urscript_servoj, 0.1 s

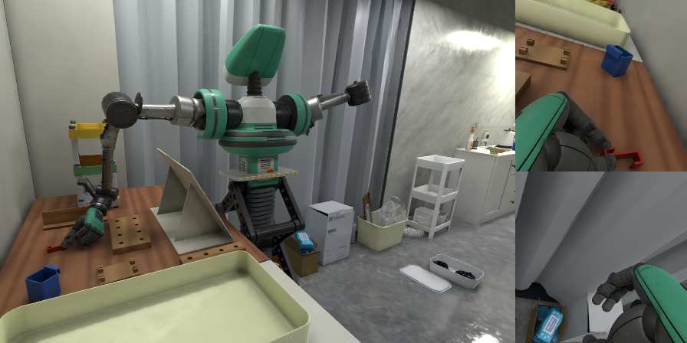R joints 65 137 -61 128 -85 47 -153, 303 -525 296, 1 0 -100, 91 -41 1, 36, tips 15 21 124, 24 73 126, 6 73 126, -10 40 66, -21 39 60. L joints 52 102 -117 96 -121 77 53, -39 695 17, -23 77 -59, 95 30 1, 1, tips 15 -32 125, 16 -52 126, 7 -44 69, -9 -40 61, -20 -39 55. Torso joints 273. Base. Camera -1011 601 479, 83 -50 -25, -51 -86 4
servoj([1.1336, 2.3848, -1.0649, 2.2326, -1.4806, 0.8251, -2.6732]) # right
rq_move(159) # right
set_thumb([0.015, 0.021, 0.124]) # right
set_index([0.024, 0.073, 0.126]) # right
set_middle([0.006, 0.073, 0.126]) # right
set_ring([-0.010, 0.040, 0.066]) # right
set_little([-0.021, 0.039, 0.060]) # right
servoj([0.8997, 1.7817, -2.0346, 1.6794, -2.1105, 1.3374, 0.9223]) # left
rq_move(253) # left
set_thumb([0.015, -0.032, 0.125]) # left
set_index([0.016, -0.052, 0.126]) # left
set_middle([0.007, -0.044, 0.069]) # left
set_ring([-0.009, -0.040, 0.061]) # left
set_little([-0.020, -0.039, 0.055]) # left
set_torso([0.273])
set_base([0.000, 0.000, 0.0000])

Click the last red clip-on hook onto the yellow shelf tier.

servoj([1.1334, 2.3848, -1.0639, 2.2330, -1.4807, 0.8256, -2.6724]) # right
rq_move(160) # right
set_thumb([0.015, 0.022, 0.124]) # right
set_ring([-0.010, 0.040, 0.065]) # right
servoj([0.8999, 1.7948, -2.0247, 1.6897, -2.1129, 1.3422, 0.9066]) # left
rq_move(255) # left
set_thumb([0.017, -0.046, 0.121]) # left
set_index([0.017, -0.046, 0.123]) # left
set_middle([0.007, -0.044, 0.067]) # left
set_ring([-0.009, -0.040, 0.058]) # left
set_little([-0.020, -0.040, 0.053]) # left
set_base([0.000, 0.000, 0.0002])
